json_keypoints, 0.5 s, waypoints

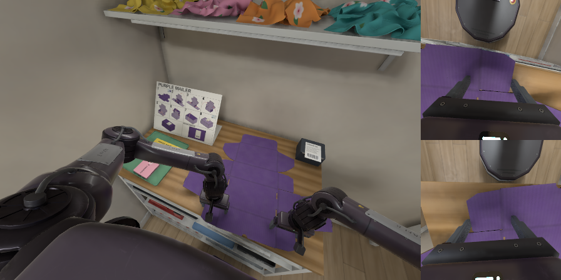R 392 -168 14, -1 3 -100, -12 99 3, 91. L 354 123 14, 0 -3 -100, -13 99 -3, 92. Base. Camera 127 34 725, 61 29 -74, 43 -90 0
{"right": {"points": [393.2, -171.2, 134.1, 399.3, -222.8, 12.6, 385.6, -112.7, 15.8]}, "left": {"points": [354.5, 126.1, 133.9, 347.2, 178.4, 12.5, 361.6, 67.4, 15.4]}, "base": [0.0, 0.0, 0.000]}

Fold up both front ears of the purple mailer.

{"right": {"points": [391.0, -157.7, 165.8, 398.6, -213.6, 46.6, 384.5, -105.0, 45.1]}, "left": {"points": [356.7, 111.8, 165.1, 349.2, 168.2, 45.9, 363.4, 58.8, 44.3]}, "base": [0.1, 0.0, 0.000]}
